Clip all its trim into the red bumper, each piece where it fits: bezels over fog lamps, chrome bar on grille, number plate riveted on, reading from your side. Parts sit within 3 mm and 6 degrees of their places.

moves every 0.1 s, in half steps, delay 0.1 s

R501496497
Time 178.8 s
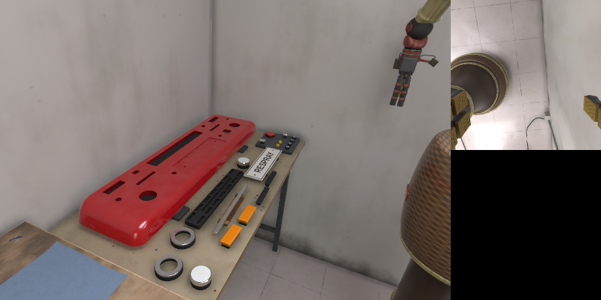C527 R678586541500600500548500588132e679442468

B501500500
B505499501
B511498501
B516497501
B521496502
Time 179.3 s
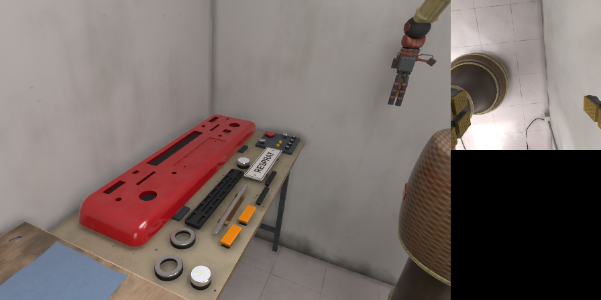C527 R676586543500600500548500588132e677442470

R499498498 B526495503
B531495503
B534494504
B538494504
B541493504
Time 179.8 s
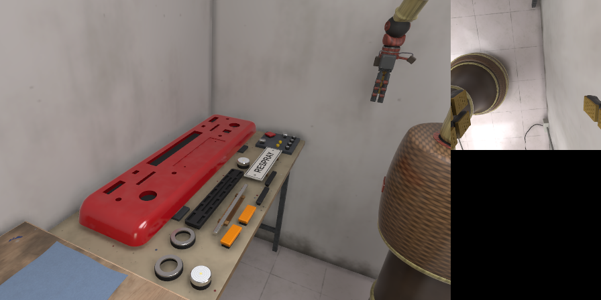C527 R660586554500600500547500588132e662442482

B543492504
B544492505
B546492505
B546492505
B546492505
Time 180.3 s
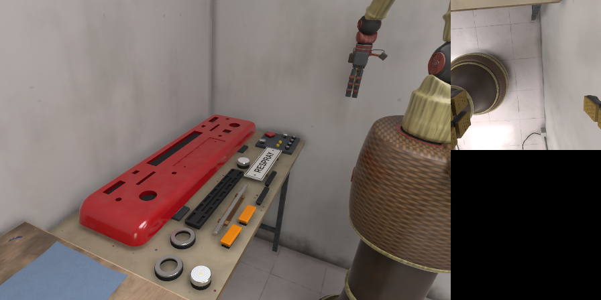C527 R639586569500600500545500589132e642442496

B545493505
B543493504
B540493504
B538493504
B535494504
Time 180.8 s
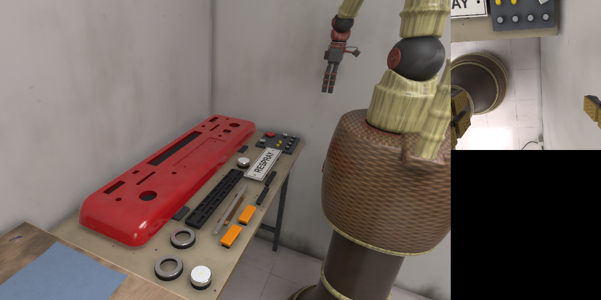C527 R620586581500600500544500590132e626442507

B531494503
B526495503
B521496502
B516497502
B511498501
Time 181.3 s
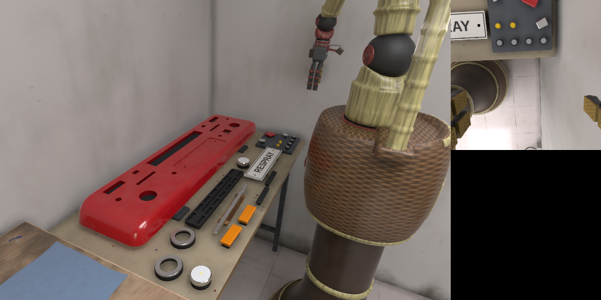C527 R606586590500600500543500590132e612441517

B506499501
hold
hold
R499498496500500500460
R490498482500500500460
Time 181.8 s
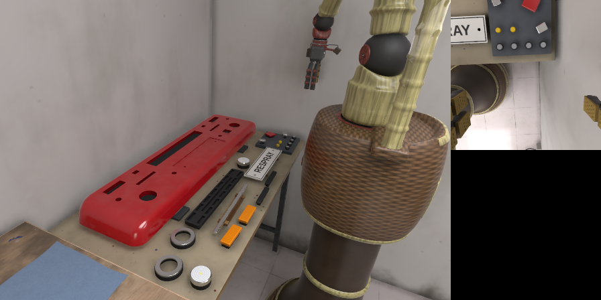C527 R605586590500600500543500590132e610441518

R481500465500502500460
R470502445500508500500
R463504428500518500500
R458504417500528500460
R454504415500532500460
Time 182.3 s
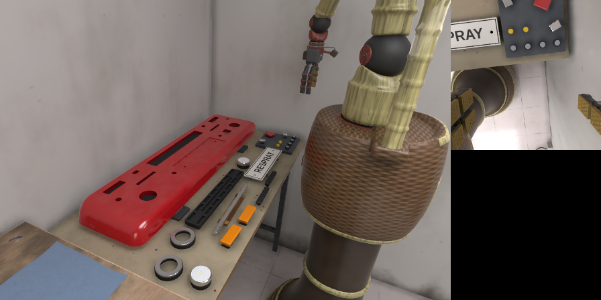C527 R597588576501600501554499584114e607438509

R454506415498534501460
R454506415499536503460
R455506417499536503460
R456506414498536501460
R456504414498536501460
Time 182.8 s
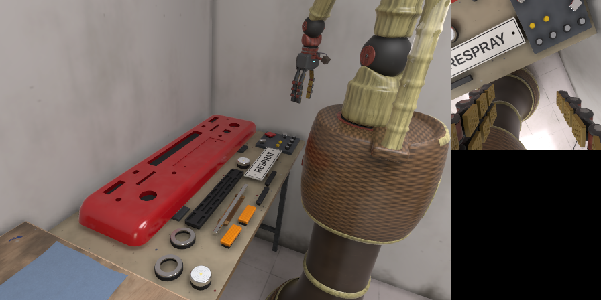C527 R586590556501600501576499565072e604435500

R454504415498536501466
R454506415498536501500
R453506413498536501500
R454506415499536503500
R454506415499536503500
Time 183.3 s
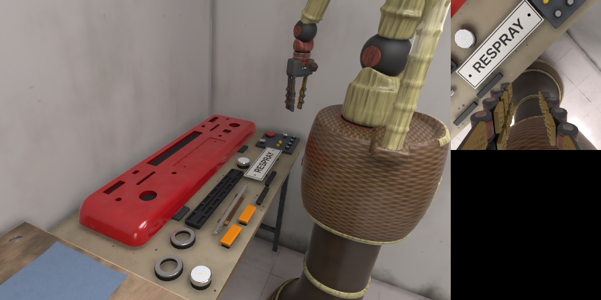C527 R572592531501600501594499533034e599433487

R454506415498536501500
R456506414497536502500
R454506415498536504500
R455506417499538503500
R455506417498538501500
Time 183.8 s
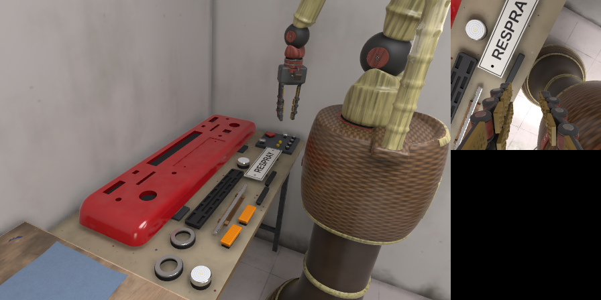C527 R561595511501600501600499504034e596432480

R453506416497536502500
R453506416497536502500
R454506418497536502500
R457504423497534502500
R463504431497530502500
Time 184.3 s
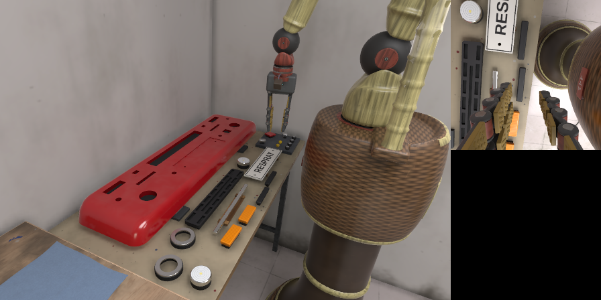C527 R547597487501600501595499468034e589434472

R473504446497520502500
R481502462
R489498481
hold
hold
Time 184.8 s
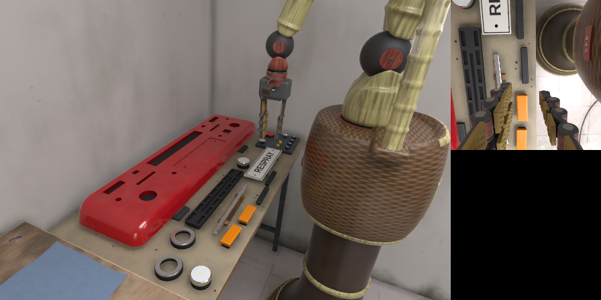C527 R542598478500600500591500460034e586434469

hold
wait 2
R503496501
hold
R504496502
hold
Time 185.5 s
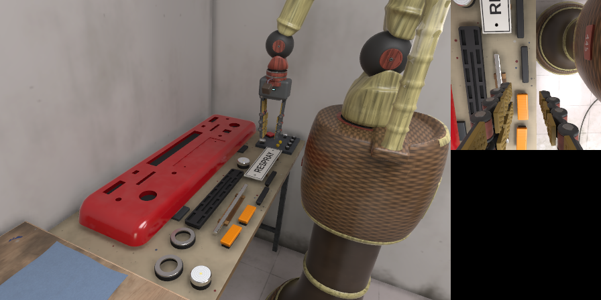C527 R542598478500600500591500459034e586434469

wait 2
R503500501
R503506501e497510499
R503516501e499522498
R504526502e500532500
R504536502e496540501
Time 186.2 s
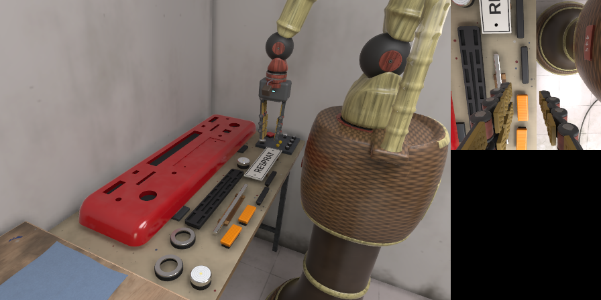C527 R542600478500600500591500459034e586436469

R503544501e491546501
R503550501e487550502
R503548501e491548501
R503544501e496546501
R503540501e497544499
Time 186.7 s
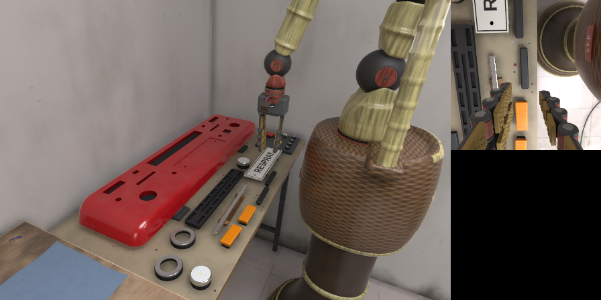C527 R542612478500600500591500459034e584448469

R503536501e500542500
R503538501e497542499
R501540502e494544502
R501540502e496544501
R501540502e497544499
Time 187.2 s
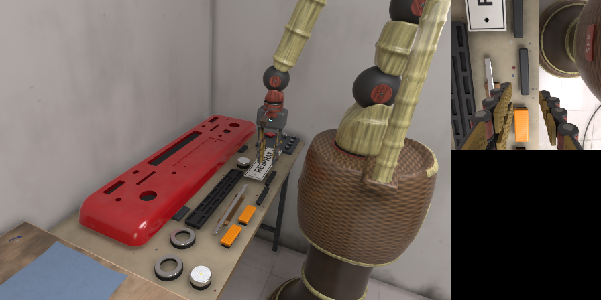C527 R542625478500600500591500460034e584462469

R504538502e502542499
R506538501e500542500
R503538501e497542499
R503540501e494544499
R503540501e496542501
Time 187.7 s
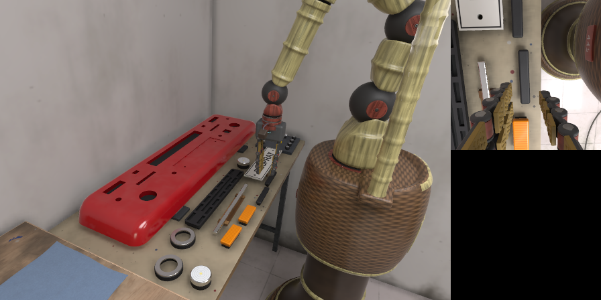C527 R542635478500600500591500459034e585471469

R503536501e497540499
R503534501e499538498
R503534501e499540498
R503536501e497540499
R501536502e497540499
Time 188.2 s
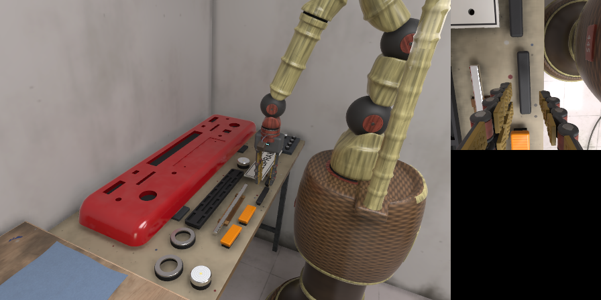C527 R542646478500600500591500459034e585483469

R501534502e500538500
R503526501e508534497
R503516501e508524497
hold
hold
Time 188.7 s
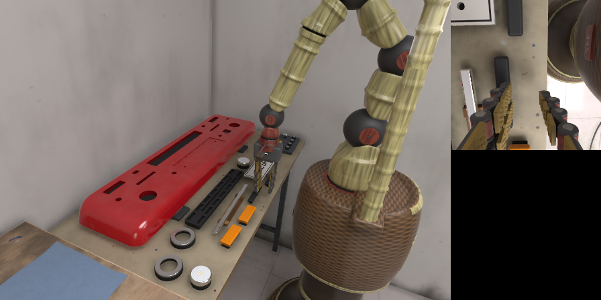C527 R542654478500600500591500459034e587491469

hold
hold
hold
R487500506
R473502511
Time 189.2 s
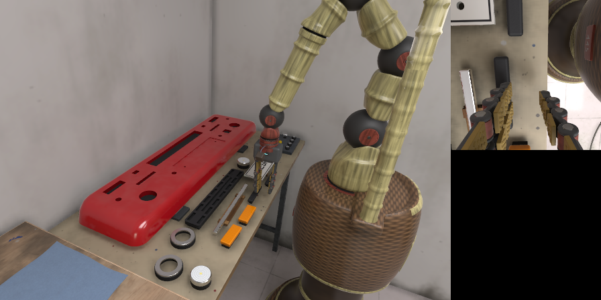C527 R542654478500600500591500460034e585491469

R466502514
R469500514501502502500
R482498510
R498498504501500502500
hold
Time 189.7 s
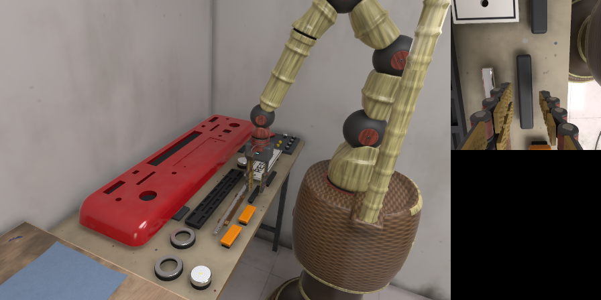C527 R535655481500600500591500459034e581492471

hold
R500510500
R500522500
R503524501
R504518499
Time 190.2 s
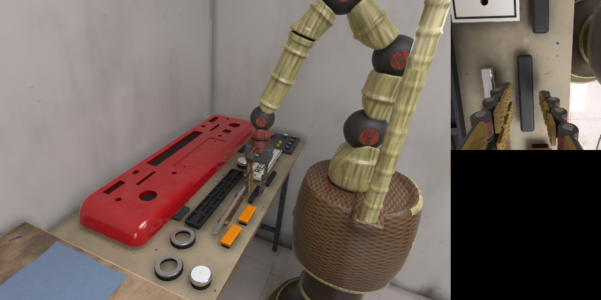C527 R535658481500600500591500459034e577494471

R503508501
hold
R503498501
hold
R503498501500500500466
hold
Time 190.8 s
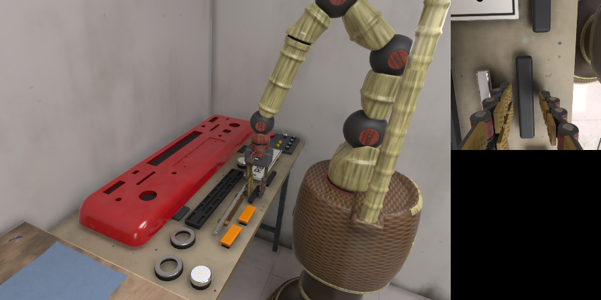C527 R535660481500600500591500459034e576495472

hold
hold
hold
hold
hold
hold
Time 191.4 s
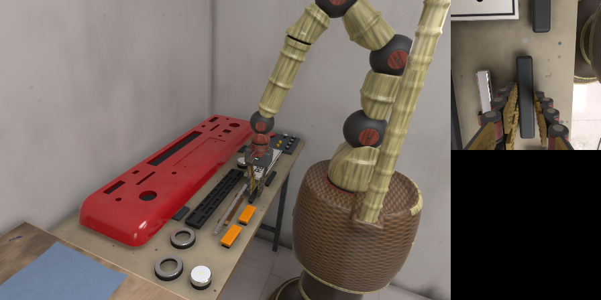C527 R535660481500600500591500459019e576495472

hold
hold
R503494501
R502476503
R498458511
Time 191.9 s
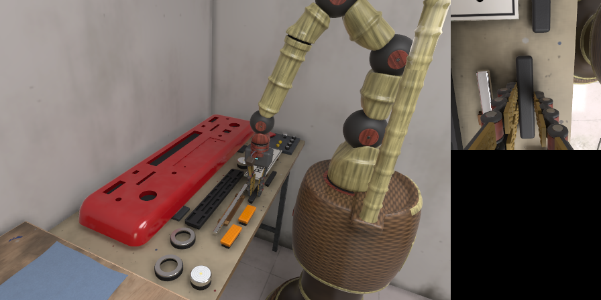C527 R535658481500600500591501459018e578494471

R487450541
R475452570
R465454591
R464458600
R463460602
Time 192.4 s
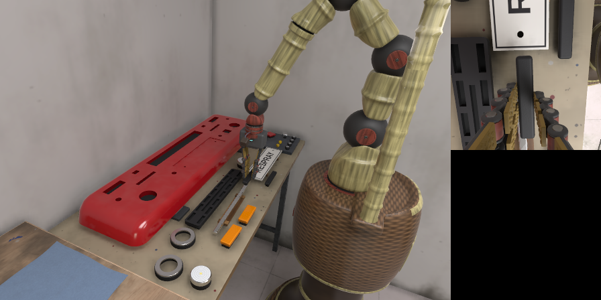C527 R529647496499600499591500459018e582491475

R462458604
R464458604
R464458604
R464460604
R462462604
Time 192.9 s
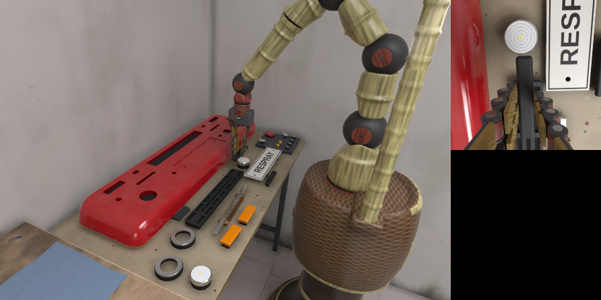C527 R519637523500600500591500459018e580491484

R461470606
R461478606
R461486606
R461492606
R461494606501502502500
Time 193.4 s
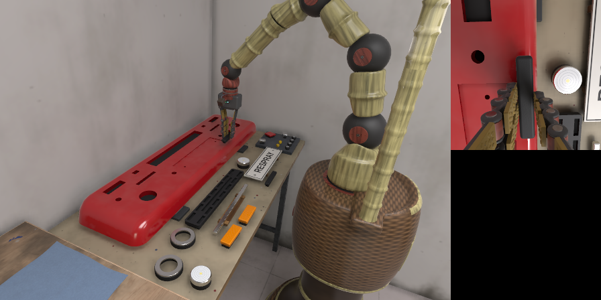C527 R507631554500600500591500459018e570498501

R463494605
R463494605
R463494605
R463496598503500501500
R468500585
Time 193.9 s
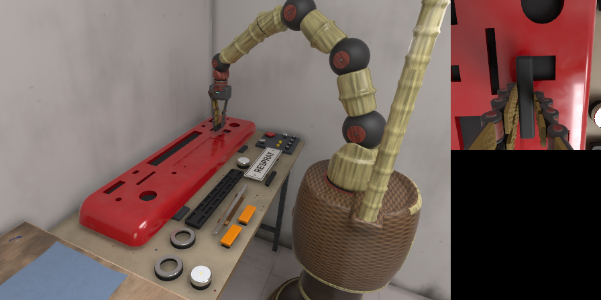C527 R496631583500600499591500458018e561510517

R477512559
R486518533
R496512512
R500502500
hold
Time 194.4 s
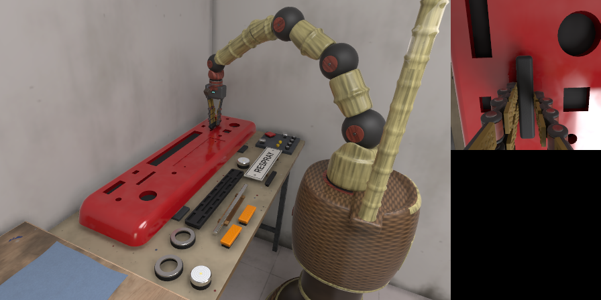C527 R493634592500600500591500458018e557517523

hold
hold
hold
R499496496
R498494494
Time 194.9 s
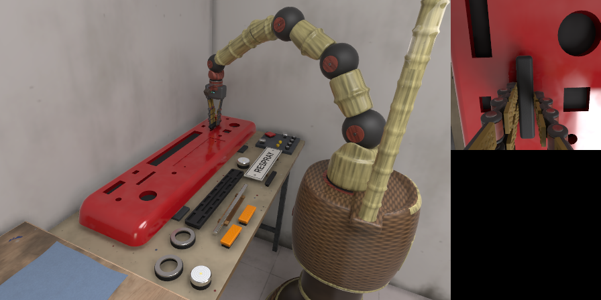C527 R493634592500600500591500458018e557517523

hold
hold
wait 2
R502498499
R501502497
R502506496
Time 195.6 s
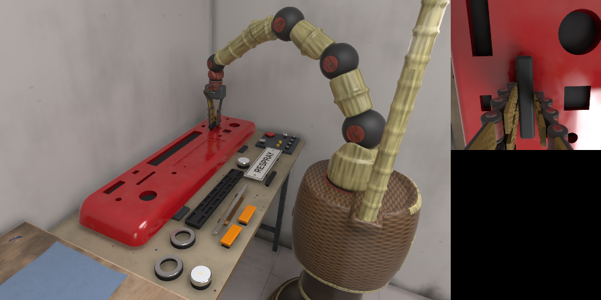C527 R492635592500600500591500458018e557517523

R502508496
R501508497
R501508497
R501506497
R501506497
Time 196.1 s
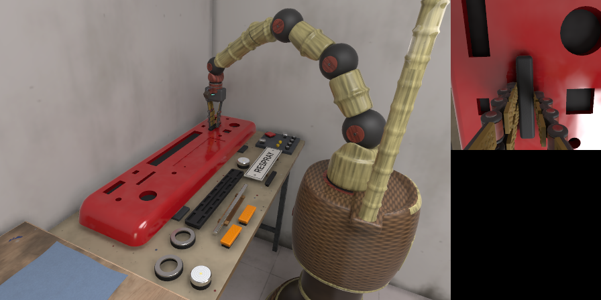C527 R492638591500600500591500458018e557518524

R501508497
R501514497
R501518497
R501522497
R501528497
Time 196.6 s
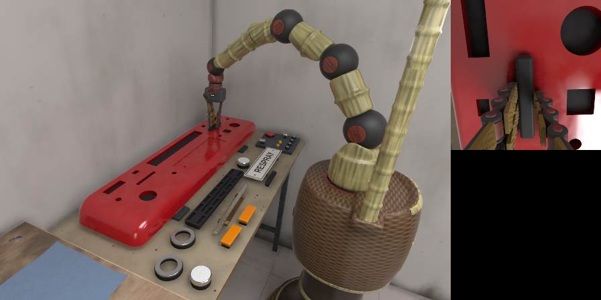C527 R492638591500600501591500458018e556519524

R502532496
R501536497
R501540497
R501546497
R498500501500500500500
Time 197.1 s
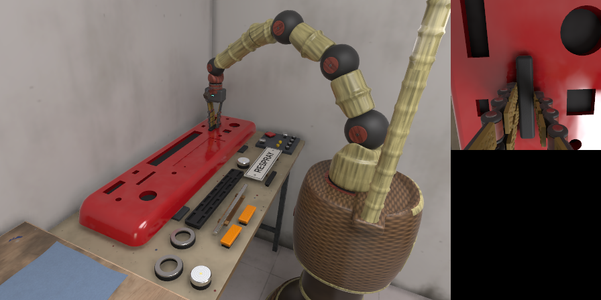C527 R492638591500600501591501458018e555520525

R500500500
hold
hold
hold
hold
R499496498
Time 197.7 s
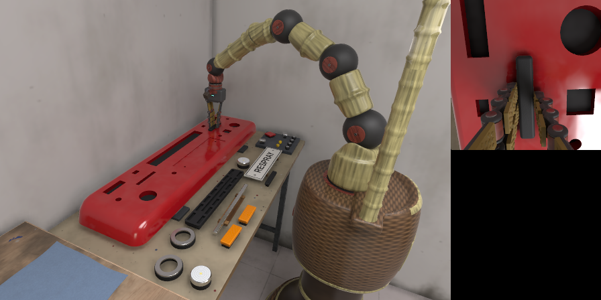C527 R492638591500600500591500458018e556519524

R499492498
R499490498
hold
hold
R502494496
hold
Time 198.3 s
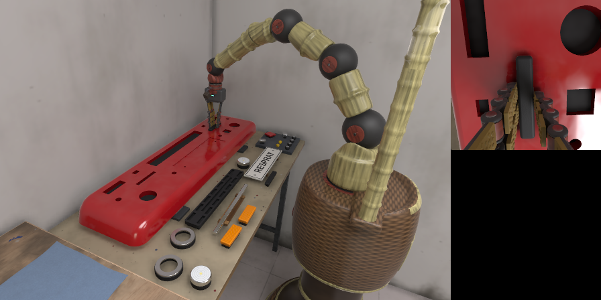C527 R492638591500600501591500458018e556518524

R502494496500500500500
hold
R502496496
hold
hold
hold
R502496496500500500529
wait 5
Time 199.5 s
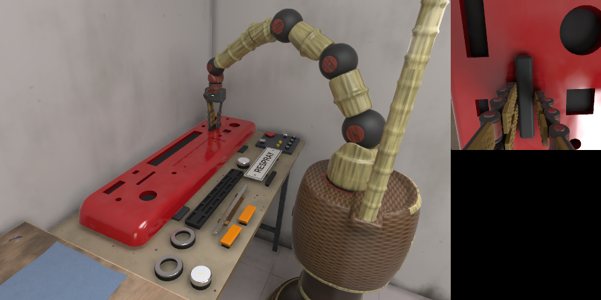C527 R493638591500600500591500458027e557518524

hold
hold
R501490497
R501472497
R502456489
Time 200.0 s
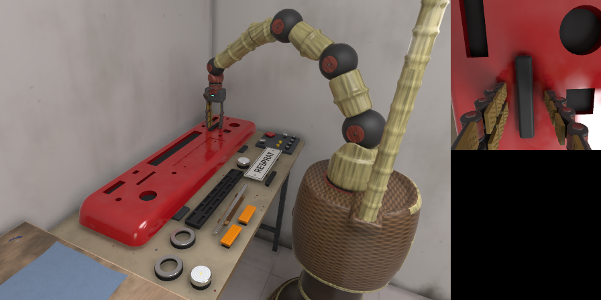C527 R492638591500600500591500458048e557518524

R510462457
R518478423
R522492400
R524496394
R526500393
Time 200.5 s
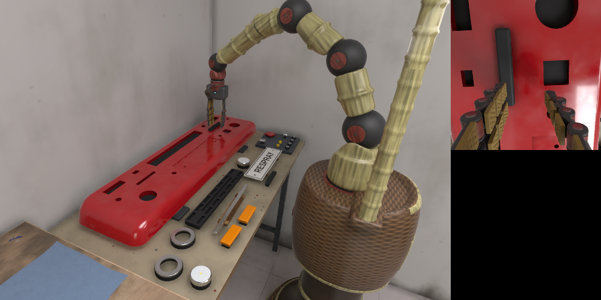C527 R496631575500600501591501458048e562506511

R526500395
R526502395
R526502395
R524502394
R526502395
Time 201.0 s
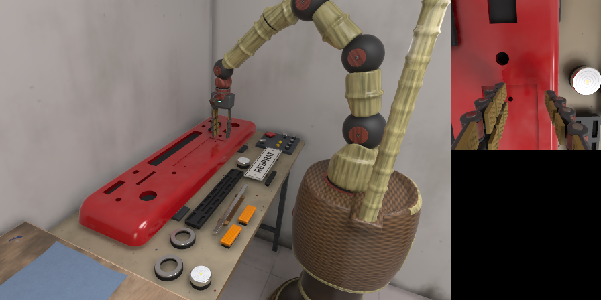C527 R502632547500600501591501458048e569497496

R526502395
R526504395
R526504395
R527506397
R527510397
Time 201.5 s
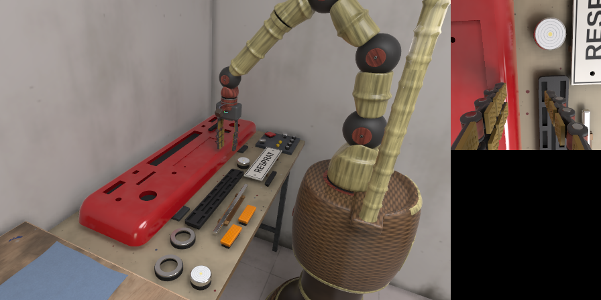C527 R509634519500600501591501458048e576491482

R525514398
R525516398
R525520398
R525520398
R526520400
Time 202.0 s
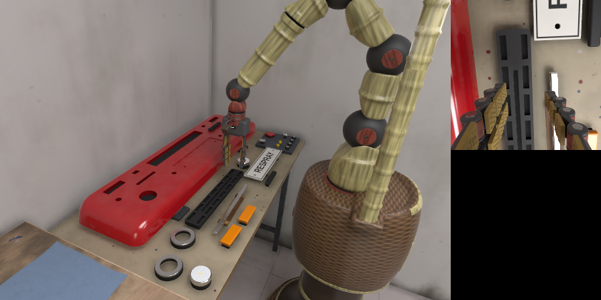C527 R515638494500600501591501458048e580490473

R526518400
R523518399
R523518399
R525520401
R522522408
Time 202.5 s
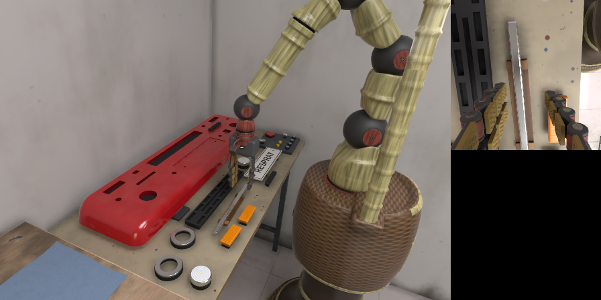C527 R521644467500600502591501458048e582490464

R519524422
R514528447496500501500
R509526470
R504516488
hold
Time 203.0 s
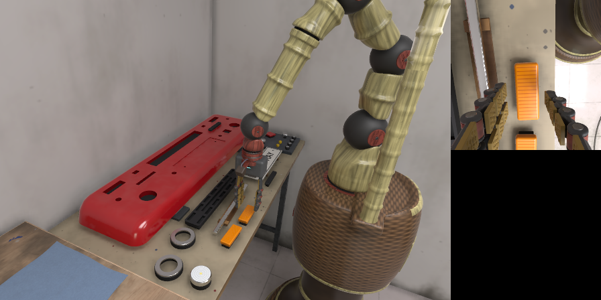C527 R525652450500600500591500458048e578493457

hold
hold
hold
hold
R502496503
hold
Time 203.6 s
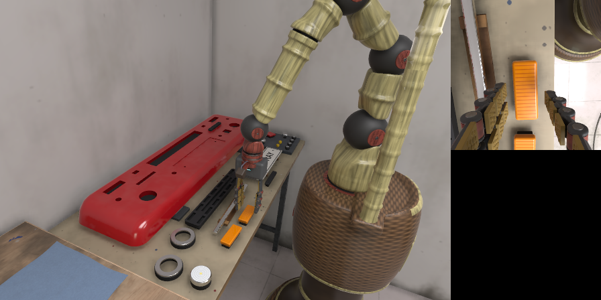C527 R525652449500600500591500458048e578493457

hold
R503498501
hold
R503500501
R503506501
R503512501
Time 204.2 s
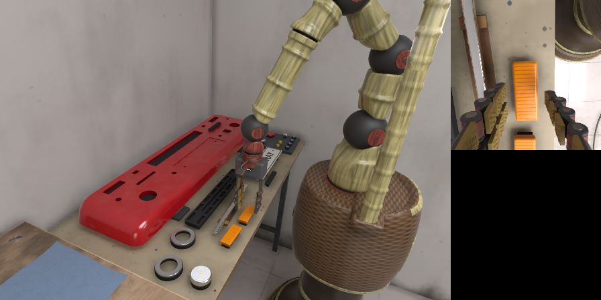C527 R526653450500600500591500458048e577493457

R503518501
R503522501
R503518501
R503510501
R503504501
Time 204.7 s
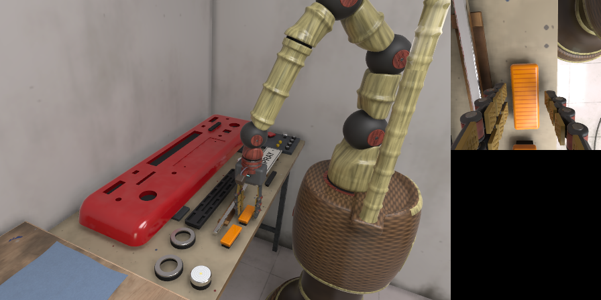C527 R526658449500600500591500458048e573496457

hold
hold
R501496502500500500460
R501496502500500500460
R503496501501500502460
hold
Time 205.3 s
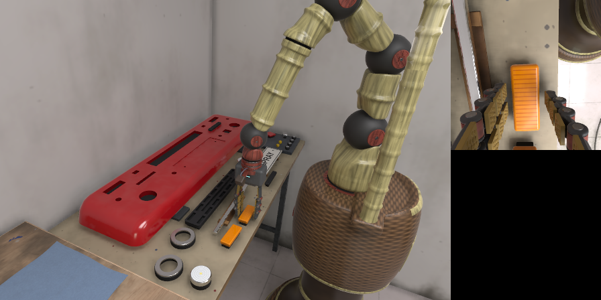C527 R525659450500600500591500458045e572496457

R503498501500500500460
R501498502500500500466
hold
R503498501500500500500
hold
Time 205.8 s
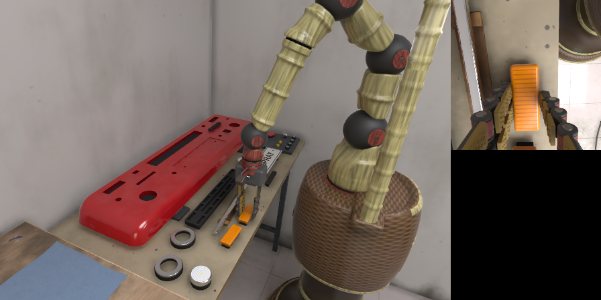C527 R526659450499600500591501458033e572496457

hold
hold
R498486501
R494468502
R471452503
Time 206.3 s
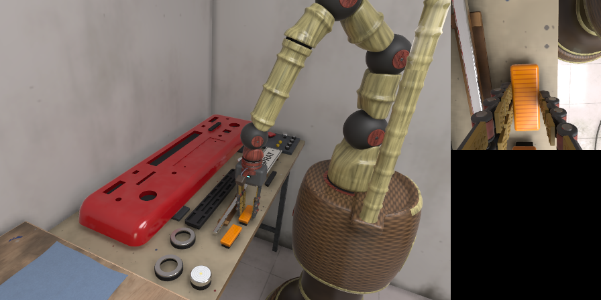C527 R525657450500600500591501458032e574495457

R443448505
R417448506
R405452506
R401454507
R402454506
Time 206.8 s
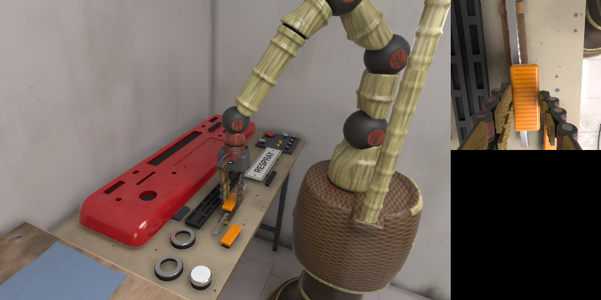C527 R506645451500600500591500458032e570494458

R402452506
R402452506
R401456507
R399462508
R398472507
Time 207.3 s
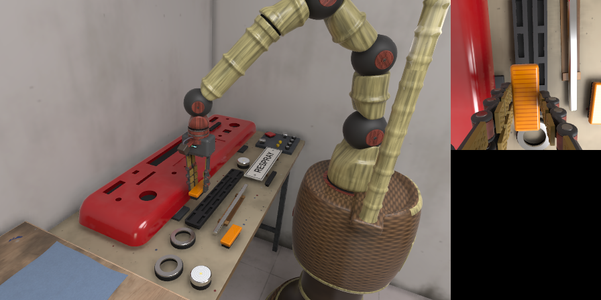C527 R479633452500600500591500458032e558498459

R395482506
R394488507
R394490507
R396492508
R395494506
